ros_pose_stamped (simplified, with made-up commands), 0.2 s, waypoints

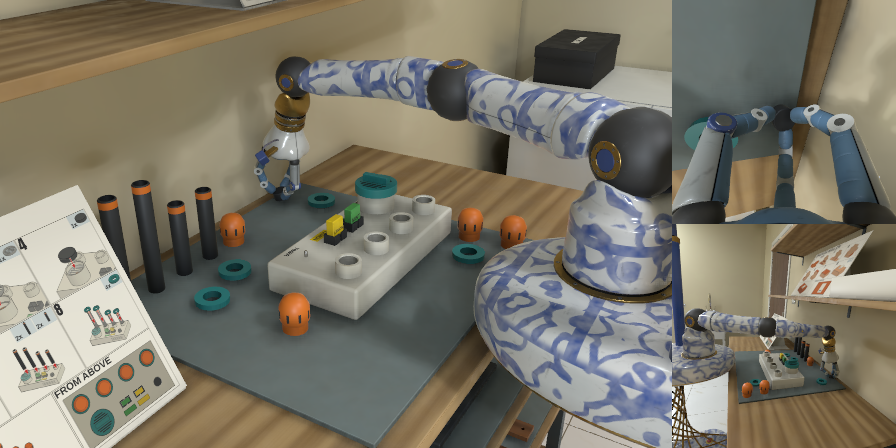R 752 -158 857, 24 -4 -97, 88 -41 24, 21, tips 0 -20 146, 15 9 145, -14 11 145. Base. Camera -78 880 1433, 50 -74 -45, -84 -55 -2
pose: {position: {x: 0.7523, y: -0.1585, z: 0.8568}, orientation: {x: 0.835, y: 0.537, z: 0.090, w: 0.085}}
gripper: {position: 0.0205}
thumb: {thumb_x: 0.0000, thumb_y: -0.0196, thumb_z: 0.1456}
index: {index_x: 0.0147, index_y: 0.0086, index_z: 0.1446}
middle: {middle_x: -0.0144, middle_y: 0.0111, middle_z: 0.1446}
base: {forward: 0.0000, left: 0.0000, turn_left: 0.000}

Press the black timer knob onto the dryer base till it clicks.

pose: {position: {x: 0.7253, y: -0.1207, z: 0.8930}, orientation: {x: 0.807, y: 0.580, z: 0.088, w: 0.070}}
gripper: {position: 0.0055}
thumb: {thumb_x: 0.0000, thumb_y: 0.0043, thumb_z: 0.1321}
index: {index_x: -0.0118, index_y: -0.0069, index_z: 0.1257}
middle: {middle_x: 0.0102, middle_y: -0.0080, middle_z: 0.1260}
base: {forward: 0.0007, left: -0.0005, turn_left: 0.000}
